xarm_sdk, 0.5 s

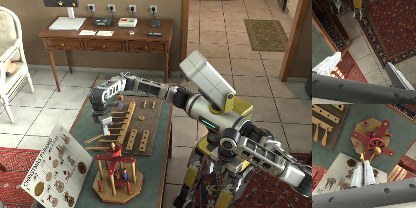R 467 -325 1135, -1 0 -100, 18 98 0, 5. L 311 230 1151, 0 0 -100, 0 100 0, 110. Base. Camera 1022 627 2097, -54 -59 -60, -72 69 -2
right.set_servo_cartesian([467.5, -324.9, 1134.6, -179.7, -0.7, 169.3])
right.set_gripper_position(37)
left.set_servo_cartesian([310.7, 229.7, 1150.5, 180.0, 0.0, -180.0])
left.set_gripper_position(850)
base.move(0.0, 0.0, 0.0)

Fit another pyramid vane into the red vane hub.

right.set_servo_cartesian([497.7, -281.7, 1100.4, -180.1, -0.1, 173.8])
right.set_gripper_position(0)
left.set_servo_cartesian([310.7, 229.7, 1150.1, 180.0, 0.0, -180.0])
